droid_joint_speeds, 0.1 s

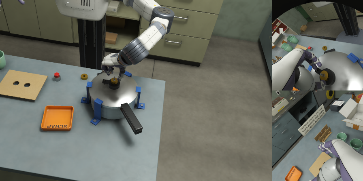R joints 107 57 -66 132 -105 99 -26, 482 -177 1155, 57 59 -58, 50 -80 -33, 96, tips 15 -12 123, 21 106 124, 4 106 125, -13 107 122, -28 104 102. L joints 94 41 -84 57 126 -107 -97, 577 278 981, 0 -1 -100, 55 83 -1, 36, tips 15 -21 124, 24 -72 125, 6 -72 125, -9 -40 65, -21 -39 60. Torso joints 599. Camera 1412 413 1777, -69 -3 -72, -14 99 9

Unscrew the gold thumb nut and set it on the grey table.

[0.00, 0.01, 0.00, 0.01, 0.00, 0.00, 0.00, 0.00, 0.000, 0.000, 0.000, 0.000, 0.000, 0.000, 0.000, 0.000, 0.000, 0.000, 0.000, 0.000, 0.000, 0.000, 0.000, -0.14, 0.04, 0.02, 0.06, -0.07, 0.10, -0.07, 0.62, 0.000, 0.000, 0.000, 0.000, 0.000, 0.000, 0.000, 0.000, 0.000, 0.000, 0.000, 0.000, 0.000, 0.000, 0.000, 0.000]
